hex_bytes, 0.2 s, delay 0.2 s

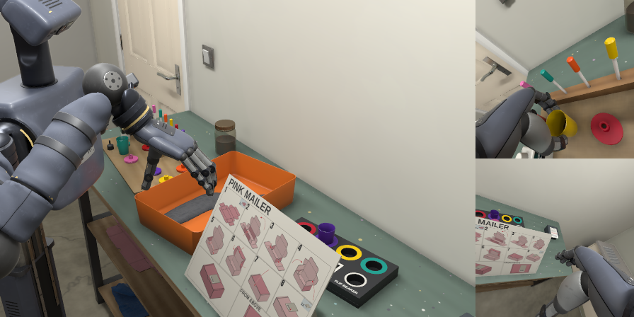R -117 462 833, 0 100 0, 100 0 -1, 96, tips 15 -12 123, 21 106 124, 4 106 125, -13 107 122, -28 104 102. L -407 828 1975, 0 100 0, -62 0 -78, 43, tips 15 -16 125, 24 -74 125, 6 -74 126, -10 -40 66, -21 -39 60. Base. Camera 1783, -1 44 90, 100 2 0

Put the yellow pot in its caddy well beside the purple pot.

800800800800800800000800800800800800800800800800800800800800800800800800800800800800B9F8067BF7F57F78387F98008347F48008007E68008007F3800800800
